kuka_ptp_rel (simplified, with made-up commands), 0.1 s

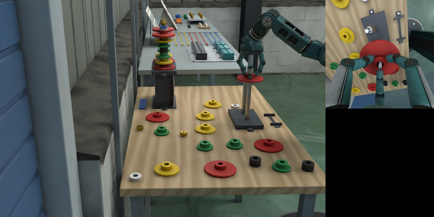R joints 12 -4 128 -12 -86 -164, 381 -84 230, 0 1 -100, -86 51 0, 33, tips 0 -24 152, 22 13 152, -22 13 152. Torso joints 812. Base. Camera 351 1512 650, 23 -91 -35, -97 -25 -1

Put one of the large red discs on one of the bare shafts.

PTP_REL {A1 0.05, A2 -0.12, A3 -0.18, A4 0.03, A5 0.30, A6 0.02}
GRIP(18.4)
